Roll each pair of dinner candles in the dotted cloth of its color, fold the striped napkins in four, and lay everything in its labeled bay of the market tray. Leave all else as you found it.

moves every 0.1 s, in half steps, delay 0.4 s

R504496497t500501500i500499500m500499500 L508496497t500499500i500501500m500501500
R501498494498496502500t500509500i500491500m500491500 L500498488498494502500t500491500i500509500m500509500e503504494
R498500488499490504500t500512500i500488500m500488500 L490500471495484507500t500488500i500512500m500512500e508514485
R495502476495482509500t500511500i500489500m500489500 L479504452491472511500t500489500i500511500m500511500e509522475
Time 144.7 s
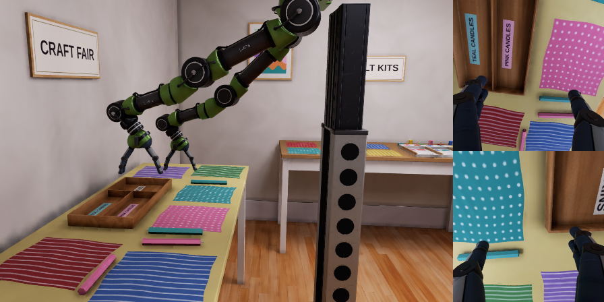C511 R442606703500600500400500507126t500425646i512574647m488574647e501516681 L418584595500600500600500493126t500575645i512426647m488426647e477493574

R489502467493474511500t500510499i500490499m500490499 L472506439490464515500t500489500i500511500m500511500e502514469
R489502461492468513500t500511500i500489500m500489500 L469508432488460518500t500489500i500511500m500511500e499510466
R488502459492466515500t500511500i500489500m500489500 L468506428488458518500t500489500i500511500m500511500
R490502459492466515500t500512500i500488500m500488500 L470506427490456515500t500489500i500511500m500511500
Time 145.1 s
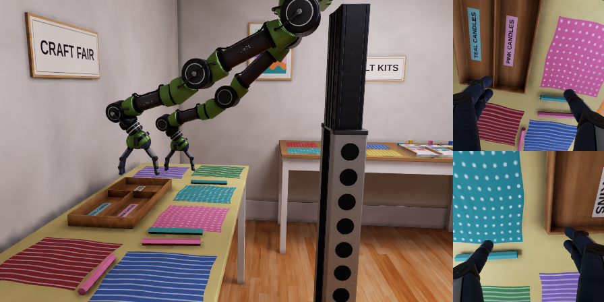C511 R441606702499600499400499503112t500435646i512564647m488564647e502517681 L416584593498600498600502499113t500566646i512436647m488436647e478495574

R494502458492464513500t500511500i500489500m500489500 L474504427490456515500t500489500i500511500m500511500
R497500460494464513500t500511500i500489500m500489500 L476502429490456515500t500489500i500511500m500511500
R499498460494464513500t500511500i500488500m500488500 L480504428490456515500t500489500i500511500m500511500
R501498460494464513500t500512500i500488500m500488500 L480502428492456513500t500489500i500512500m500512500
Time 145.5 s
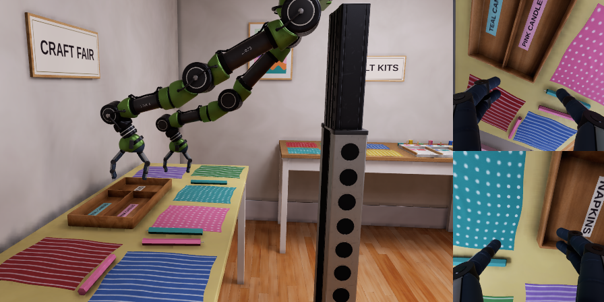C511 R438607695492599493402491485087t500447646i512551647m488551647e505521677 L410586581490599490597512522088t500553646i512448647m488448647e478498568

R501496460493462511500t500512500i500488500m500488500 L484502427492456513500t500488500i500512500m500512500
R503494461495462511500t500505499i500496499m500496499 L486500427492454513500t500496499i500503499m500503499
R507494461495462511500t500515496i500488497m500488497 L490500429492454513500t500485497i500511498m500511498
R509492462495464511500t500505499i500496499m500496499 L492500428494454513500t500497499i500502499m500502499
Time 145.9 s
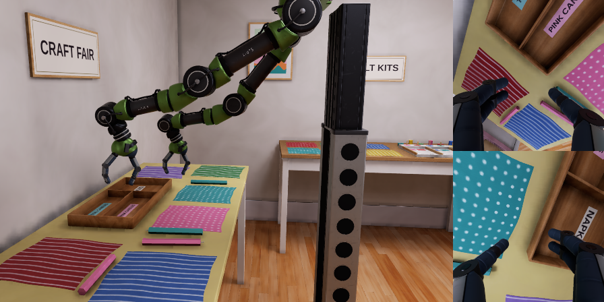C511 R437607688486598487408482465060t500461646i512538647m488538647e510526673 L404588568485597481586522546062t500540646i512461647m488461647e479501562

R513492462497462508500t500514497i500489498m500489498 L495500430495454511500t500487497i500511498m500511498
R513490464497462508500t500495502i500503502m500503502 L497500430495454511500t500502501i500500501m500500501
R513490464497462508500 L499498432495454511500t500493499i500505500m500505500
R516490466499462508500t500492502 L501498433495454511500t500505502i500497501m500497501
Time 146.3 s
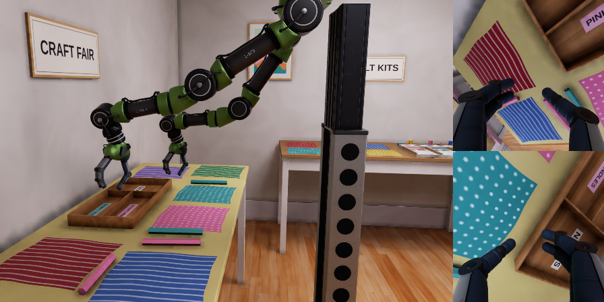C511 R437607681484597480420475446036t500474644i512527645m488527645e516530670 L401588556485595472568531566039t500528645i512471646m488471646e480503556

R518488467499462508500i500502500m500502500 L501498435497454510500
R522486469501462508500 L506498437497454510500
R524484468501462508500 L508498436499454510500
R524484470501462508500 L508498438499454510500
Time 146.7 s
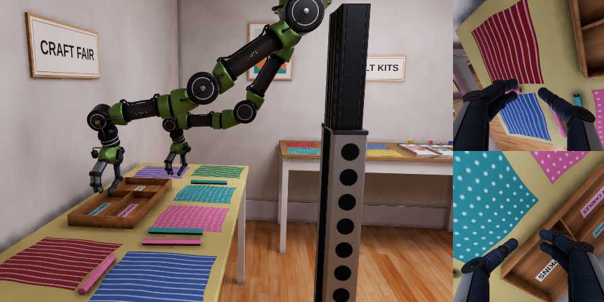C511 R439605674484595474438470428038t500472645i512527647m488527647e523534667 L400588542488593465542537583030t500523644i512476646m488476646e483507550

R527484472501462506500 L510498438501454508500
R527484474503462506500 L510500442501454508500
R529484476503462506500 L512498442501454508500
R529482478505462505500 L513498446501454510500
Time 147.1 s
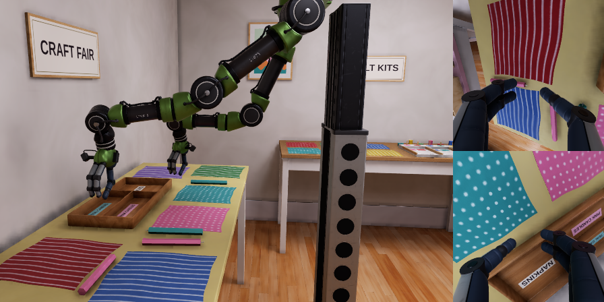C511 R443603669486595472455468416039t500471645i512528646m488528646e528537665 L400588532493592462519539590037t500527646i512473646m488473646e485509546

R532480480505462505500 L515496446503454510500
R532480482505462505500 L515496447505454509500
R534480481507462505500 L515496447505454509500
R534478483506462503500 L516498451505452509500
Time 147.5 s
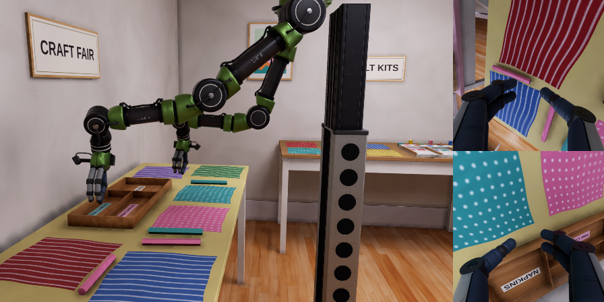C511 R447601664489595470477468408039t500471645i512528646m488528646e535539663 L402589522500592461491539592037t500528646i512473646m488473646e487511541

R534476485508462503500 L518498451505454509500
R535474489508462503500 L518496453507454509500
R537476491509462505500 L516494453508454511500
R537474491511464505500 L516496457510454511500
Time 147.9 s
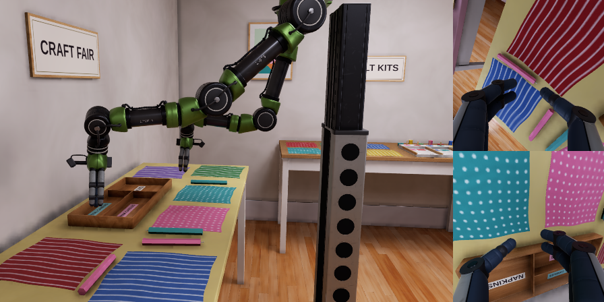C511 R452597661493596472499472404039t500471645i512528646m488528646e542541662 L404588512505593465464535587037t500528646i512473646m488473646e490514537

R537472493511464505500 L516496457510454511500
R538470497512464502500 L516494457510456511500
R538470499512464502500 L517494459512456511500
R536468499512464502500 L517494461512456511500
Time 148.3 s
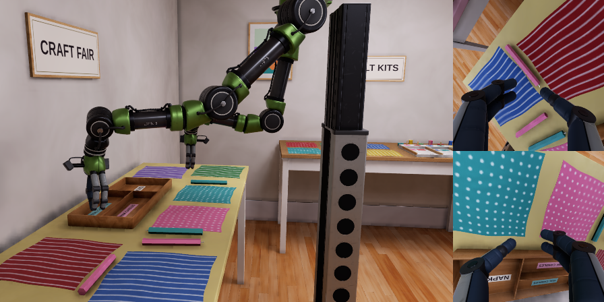C511 R458593659497597476522477405039t500471645i512528646m488528646e549543661 L406588504509595471439528574037t500528646i512473646m488473646e494516533

R538468501515464504500 L515492462512456511500
R537466503515464504500 L515490462512456513500
R539464505517464504500 L515490462514456512500
R537464507516468502500 L515490464514456512500
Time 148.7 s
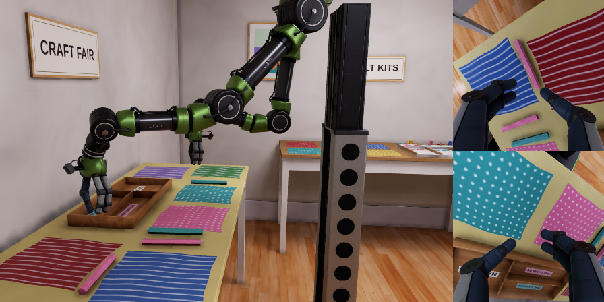C511 R465588658500599483543485411039t500471645i512528646m488528646e556544661 L409588497510598480420519556037t500528646i512473646m488473646e498519529

R533466508514470502500 L513488464516458514500
R525474507510476503500 L512488468514462512500
R519480506508484501500 L511490474512470511500
R511488505506490501500 L508490483507480507500
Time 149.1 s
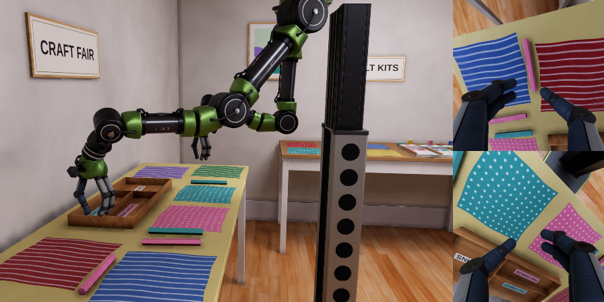C511 R472581659500600494563495423039t500471645i512528646m488528646e566544662 L411586489506599492405509531037t500528646i512473646m488473646e503522525

hold
L502496498500496502500
L502498502
hold
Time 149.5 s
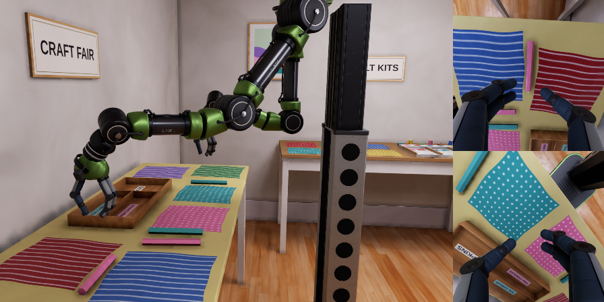C511 R475578660500600499571500430039t500471645i512528646m488528646e570544663 L413585485501600499401501514037t500528646i512473646m488473646e505523524

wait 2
R504498501
R506498503 L505496503
hold
L505496503
hold
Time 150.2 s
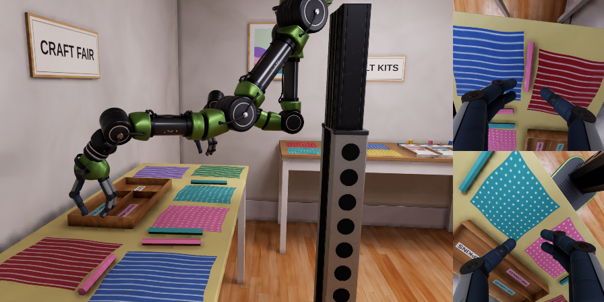C511 R475577660500600501572500431039t500471645i512528646m488528646e570544663 L413585484500600500401500511037t500528646i512473646m488473646e506524523

hold
R502504502 L502500502
R502514502e496516499 L502512502e498514500
R502532502e496534499 L502528502e498532500
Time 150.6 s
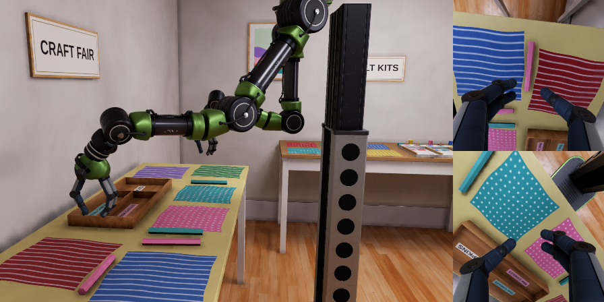C511 R476577660500600501572500431039t500471645i512528646m488528646e571544663 L413585484500600500401500511037t500528646i512473646m488473646e507524524

R502548502e496548499 L502548502e498548500
R502562502e500552500 L502560502e498550498
R502562502e500552500 L502560502e498550498
R502556502e498552500 L502554502e498550500
R502550502e496552499 L502548502e498550500
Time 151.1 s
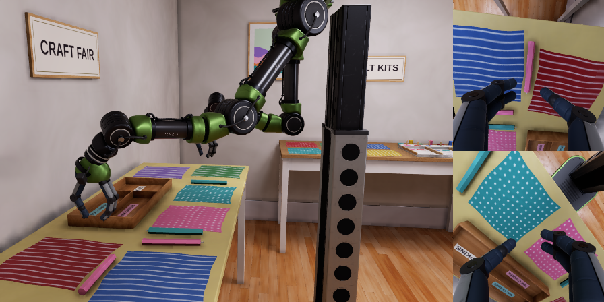C511 R476581660500600501572500431039t500471645i512528646m488528646e571546663 L413588484500600500401500511037t500528646i512473646m488473646e507526524

R502552502e496552499 L502550502e498550500
R502550502e496552499 L502548502e498550500
R502548502e496552499 L502546502e498550500
R502538502e494552499 L502536502e498550500
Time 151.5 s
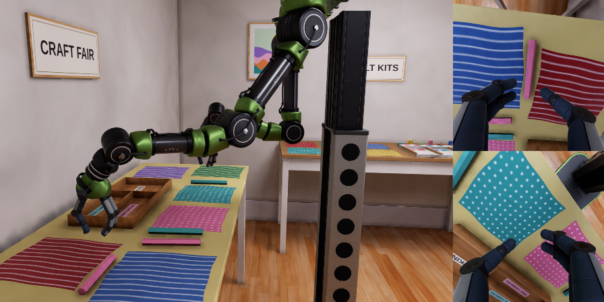C511 R476592660500600501572500431039t500471645i512528646m488528646e571558663 L413600484500600500401500511037t500528646i512473646m488473646e507538524

R502524502e494538499 L502522502e498536500
hold
hold
hold
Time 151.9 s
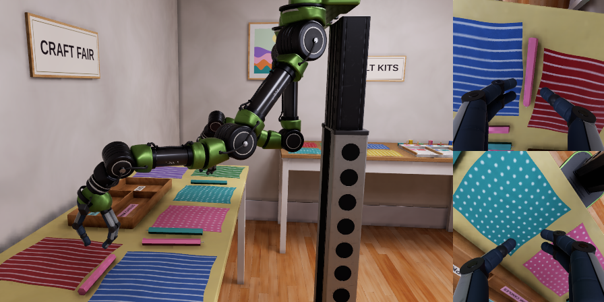C511 R476600660500600501572500431039t500471645i512528646m488528646e571565663 L413607484500600500401500511037t500528646i512473646m488473646e507544524

L503510504
L501522508
L499538510
L500548512
L499556510
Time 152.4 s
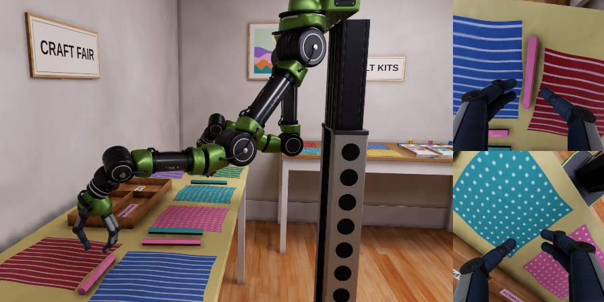C511 R476602660500600501572500431039t500471645i512528646m488528646e571569663 L413609484500600500401500511037t500528646i512473646m488473646e507549524

L501558506500498500500
L501556504
L502548502
L502536502
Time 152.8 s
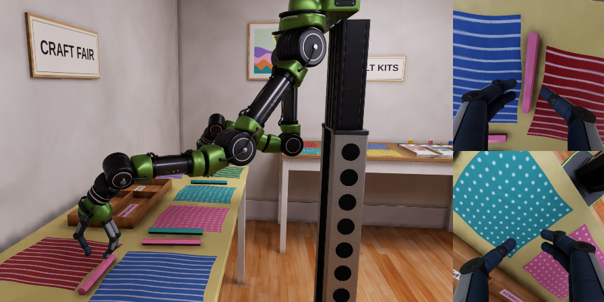C511 R476602660500600501572500431039t500471645i512528646m488528646e571569663 L413615485500600500401500511037t500528646i512473646m488473646e506549524

L502522502
L502510500
L502502502
hold
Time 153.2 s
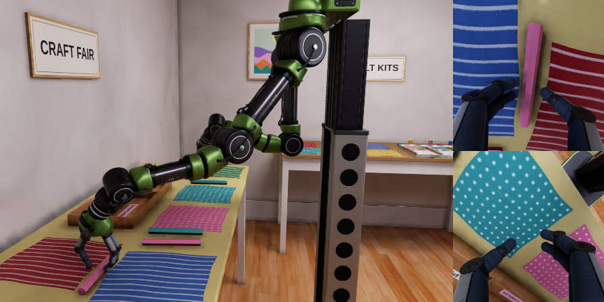C511 R476602660500600501572500431039t500471645i512528646m488528646e571569663 L413625486500600500400500510037t500528646i512473646m488473646e504547523

hold
Lt500495500i500504500m500504500
hold
Lt500495500
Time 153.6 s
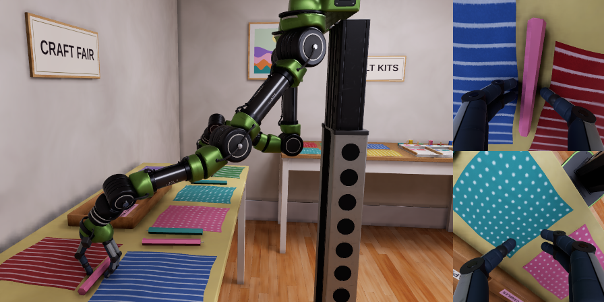C511 R476602660500600501572500431039t500471645i512528646m488528646e571569663 L413629486500600500400500510037t500528646i512473646m488473646e503546523

Lt500495500i500504500m500504500
Lt500495500i500504500m500504500
Lt500495500
Lt500495500i500504501m500504501
Lt500497500i500504501m500504501
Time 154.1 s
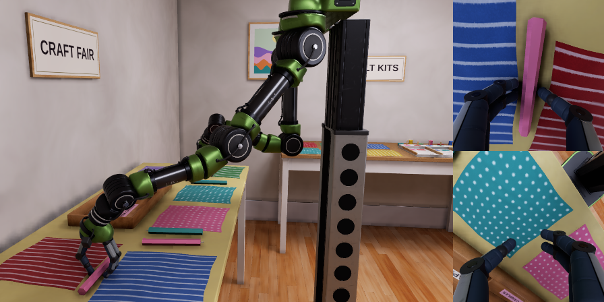C511 R476602660500600501572500431039t500471645i512528646m488528646e571569663 L413629486500600500400500510030t500523646i512476646m488476646e503546523

Lt500499499i500501500m500501500
Lt500493498i500504499m500504499
Lt500489496i500508497m500508497
Lt500486495i500510497m500510497
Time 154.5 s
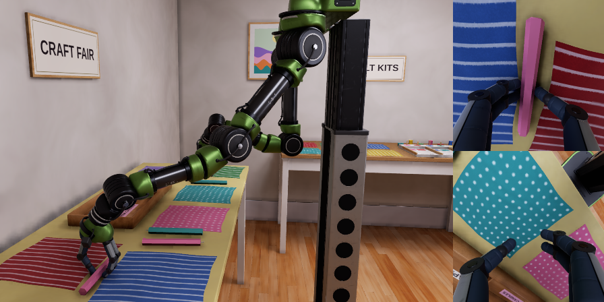C511 R476602660500600501572500431039t500471645i512528646m488528646e571569663 L413628486500600500400500510021t500518646i512480647m488480647e503546523

hold
hold
L504472501
L505444503500502500500
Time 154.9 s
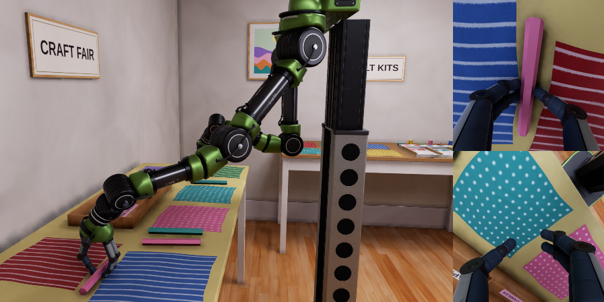C511 R476602660500600501572500431039t500471645i512528646m488528646e571569663 L413629486500600500400500510019t500517645i512481647m488481647e503546523

L505420505500510500500
L507414507498520502500
L510420511499532504500
L512434516499540506500
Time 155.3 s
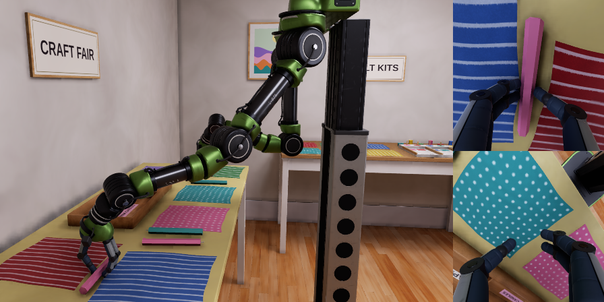C511 R476602660500600501572500431039t500471645i512528646m488528646e571569663 L413625486500600500401500510018t500516645i512481647m488481647e505547523

L516452526499544508500
L517464536500546512500
L522476545500546512500
L525482553498544512500
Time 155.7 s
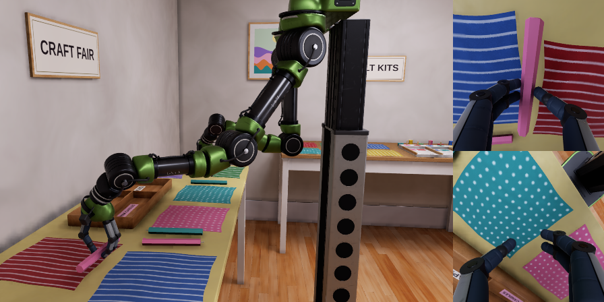C511 R476602660500600501572500431039t500471645i512528646m488528646e571569663 L414613487498600500403499523018t500516645i512481647m488481647e507550524

L528488559498544512500
L530490560496544513500
L530490560496544513500
L530492560496544513500
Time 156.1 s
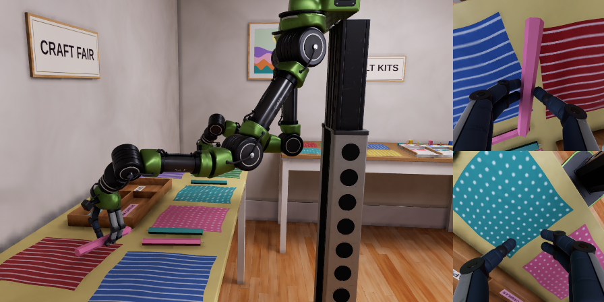C511 R476602660500600501572500431039t500471645i512528646m488528646e571569663 L417607494491600500414492551018t500516645i512481647m488481647e513554527

L528492561494544513500
L528492561494544513500
L529490563492544513500
L531492562492544513500
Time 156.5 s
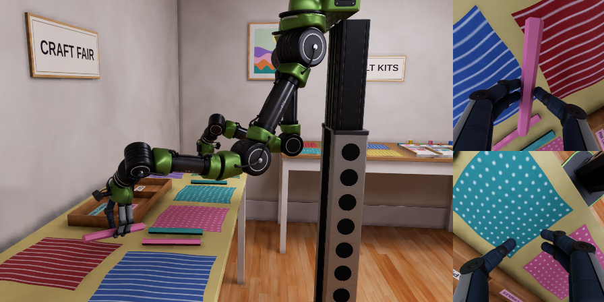C511 R476602660500600501572500431039t500471645i512528646m488528646e571569663 L421606504484599500429488570018t500516645i512481647m488481647e518558531

L530492560490544514500
L530492560490544514500
L528492561488544514500
L530492560487542512500
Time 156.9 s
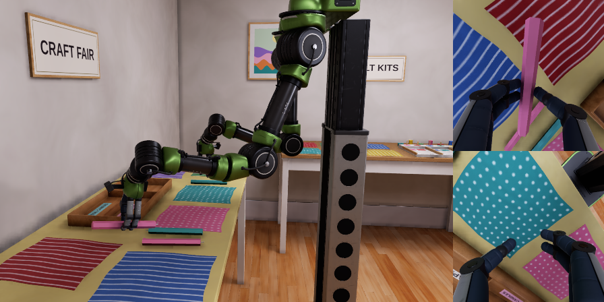C511 R476602660500600501572500431039t500471645i512528646m488528646e571569663 L426604515475597501454487588018t500516645i512481647m488481647e526562536

L528492561485542512500
L530492560485542512500
L530492560486542514500
L530494560485542512500
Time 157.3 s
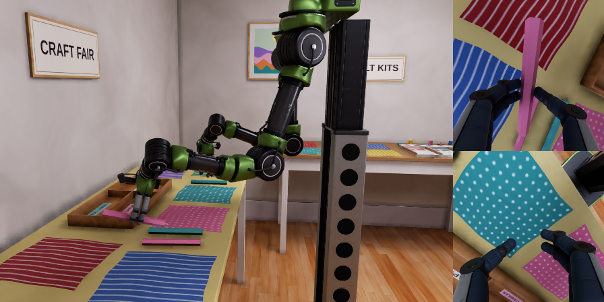C511 R476602660500600501572500431039t500471645i512528646m488528646e571569663 L430603524468595502477491597018t500516645i512481647m488481647e530564540

L530498560484542512500
L530500557483540510500
L521500539489528508500
L513498520
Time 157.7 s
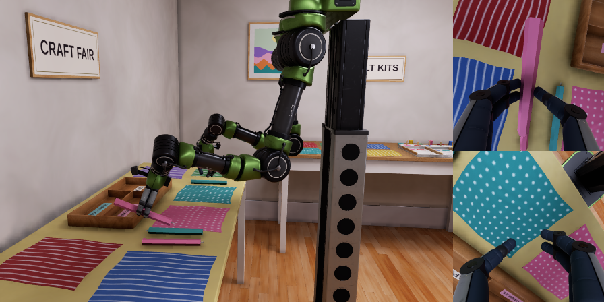C511 R476602660500600501572500431039t500471645i512528646m488528646e571569663 L435602535462592502502499600018t500516645i512481647m488481647e536566544

hold
hold
hold
hold
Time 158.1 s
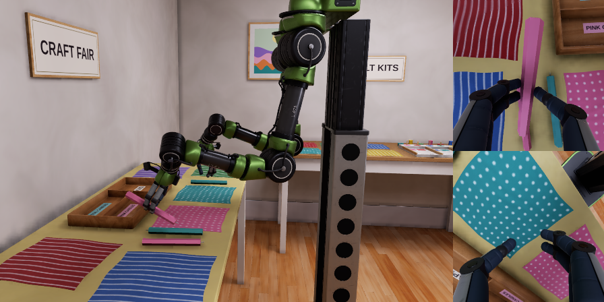C511 R476602660500600500572500431039t500471645i512528646m488528646e571569663 L439602544457590503523508597018t500516645i512481647m488481647e541568547

L502498500
L500500498
hold
hold
L502498500
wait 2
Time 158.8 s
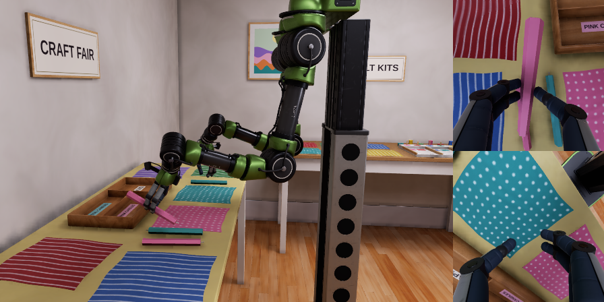C511 R476602660500600500572500431039t500471645i512528646m488528646e571569663 L439602544457590503524508597018t500516645i512481647m488481647e541568547

L513502520493514505500
L525504539485528508500
L534508554481538511500
L536508558479540511500
L534508560480540513500
L534508558478540513500
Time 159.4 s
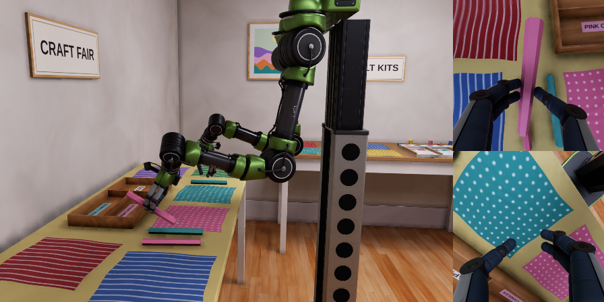C511 R476602660500600500572500431039t500471645i512528646m488528646e571569663 L439602544456590503525509596018t500516645i512481647m488481647e541568547

L534510558477540511500
L536510558477538511500
L536510558477538511500
L536508556478538513500
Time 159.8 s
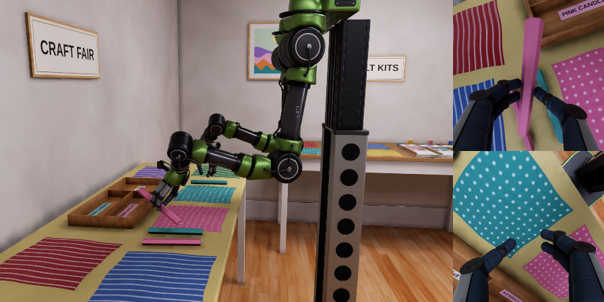C511 R476602660500600500572500431039t500471645i512528646m488528646e571569663 L445604554451587503545523586018t500516645i512481647m488481647e548569550

L536510556475538511500
L534508556475538511500
L534510558473536512500
L534510558474536514500
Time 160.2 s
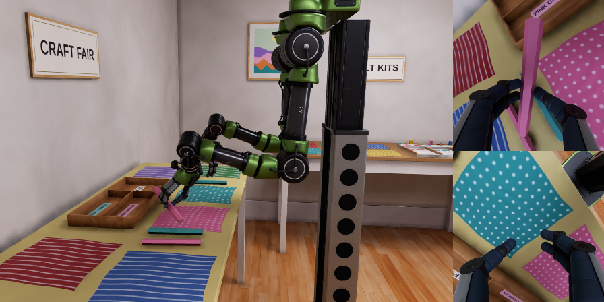C511 R476602660500600500572500431039t500471645i512528646m488528646e570569663 L450606564445584503561538569018t500516645i512481647m488481647e555569552

L536510558473536512500
L536510558473536510500
L536510558472536504500
L534510558472538502500
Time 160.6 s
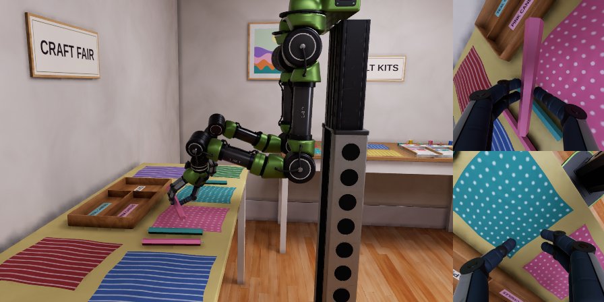C511 R476602660500600500572500431039t500471645i512528646m488528646e570569663 L456608574440580504572551547018t500516645i512481647m488481647e561569551

L532512554471536498500
L529518553473536496500
L527532547478528487500
L526550543483522478500
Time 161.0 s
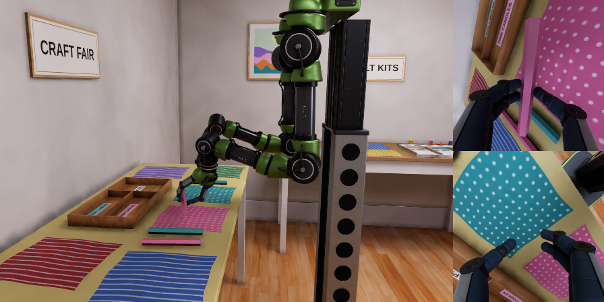C511 R476602660500600500572500431039t500471645i512528646m488528646e570569663 L462610584436577504576562522018t500516645i512481647m488481647e564569550

L521570534490512469500
L516578526495506464500
L510562515498502468500
L505536507499500476500
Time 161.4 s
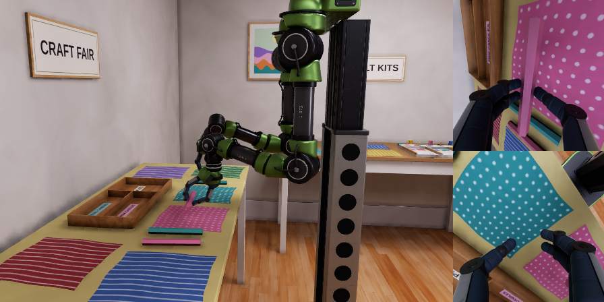C511 R476602660500600500572500431039t500471645i512528646m488528646e570569663 L467613593439579504579561495018t500516645i512481647m488481647e561569550

hold
hold
L502498500500500498500
hold
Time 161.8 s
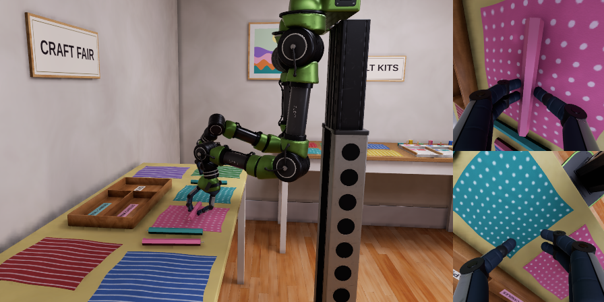C511 R476602660500600500572500431039t500471645i512528646m488528646e570569663 L470626598456590503589544488018t500516645i512481647m488481647e553569555

hold
Lt500489496i500509497
Lt500494498i500505498m500505498
Lt500505500i500497499m500498499
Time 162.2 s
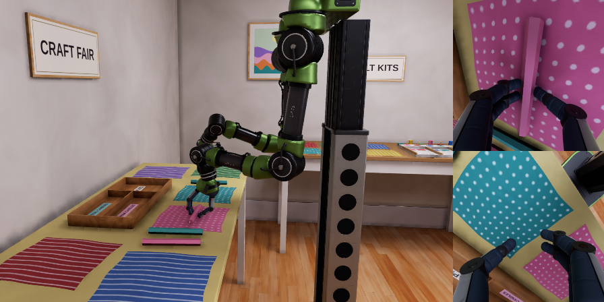C511 R476602660500600500572500431039t500471645i512528646m488528646e571569663 L470627599461592502591539488018t500516645i512481647m488480647e551569556

Lt500512500i500492499m500492499
Lt500513500i500492500m500492500
Lt500513500
Lt500512501
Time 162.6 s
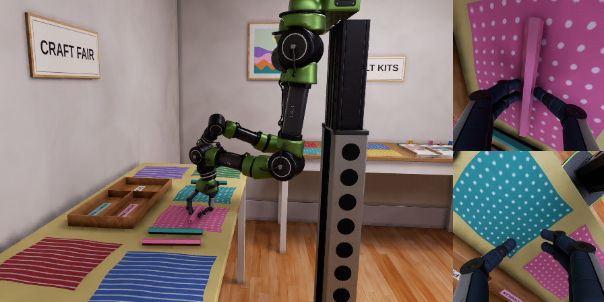C511 R476602660500600500572500431039t500471645i512528646m488528646e570569663 L470627599461592502591539488020t500517645i512480647m488480647e551569556

Lt500511501
Lt500510502
L504502497t500510502
L504502497t500510502
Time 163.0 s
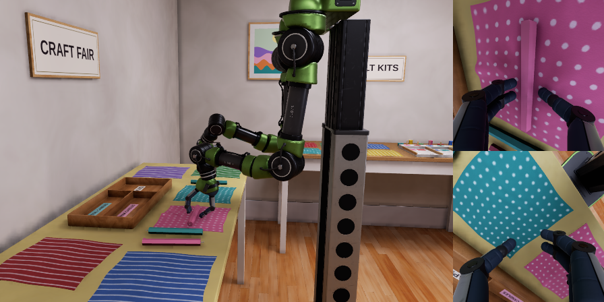C511 R476602660500600500572500431039t500471645i512528646m488528646e570569663 L470627599461592502591539488036t500526644i512472647m488472647e550569556

L504498497t500510502
L504496497500500502500t500509502
L506488497499500508500t500508502
L506476497500502516500
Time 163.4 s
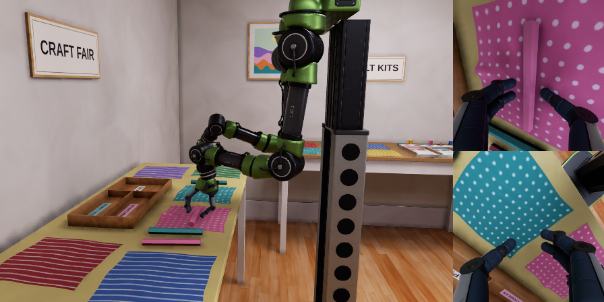C511 R476602660500600500572500431039t500471645i512528646m488528646e570569663 L470626599461592503591539488039t500528644i512472647m488472647e550569556

L504462497500504528500t500503501
L503452495501506534500t500496500
L501462496500506526500t500493499
L502478498500504514500t500493499
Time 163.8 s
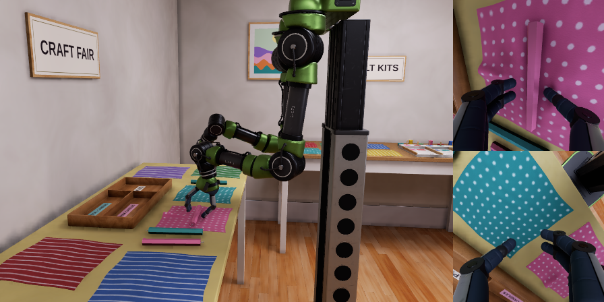C511 R476602660500600500572500431039t500471645i512528646m488528646e570569663 L470625599459591502590541487046t500535646i512472647m488472647e551569556

L500492498
hold
hold
L483496490497514505500
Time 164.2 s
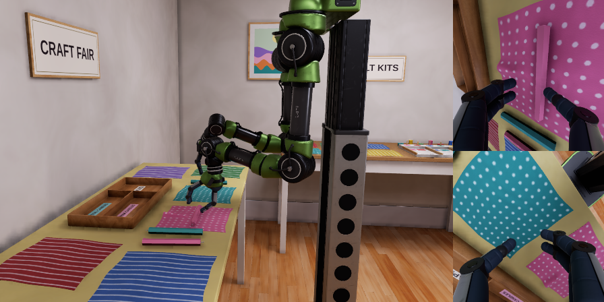C511 R476602660500600500572500431039t500471645i512528646m488528646e570569663 L470618598445583504582555485043t500532646i512472647m488472647e558569552

L463494481493528507500
L448494471489540508500
L447494467487542506500
L451494464484544504500
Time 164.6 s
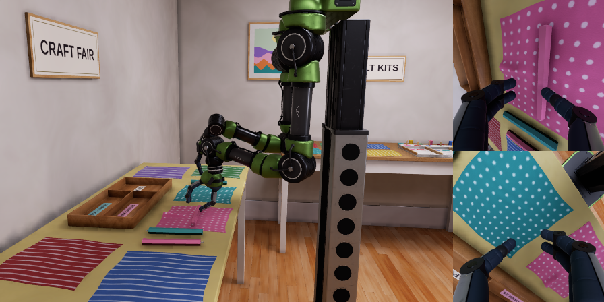C511 R476602660500600500572500431039t500471645i512528646m488528646e570569663 L470618598444583504581556484040t500529646i512472647m488472647e559569551

L456494462484542504500
L462496457482542502500
L468498454482542498500
L471498449481542496500
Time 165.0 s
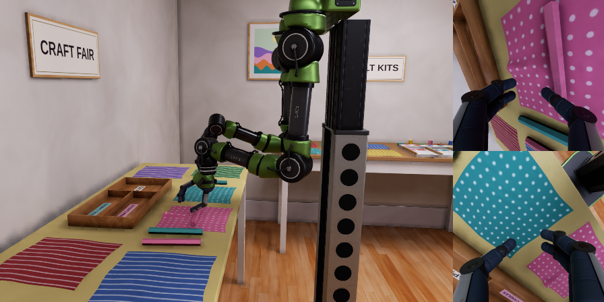C511 R476602660500600500572500431039t500471645i512528646m488528646e570569663 L461617593443581512573557463040t500529646i512472647m488472647e557569553

L475498447479540495500
L478500442479540493500
L482500442479538491500
L487500437478538489500
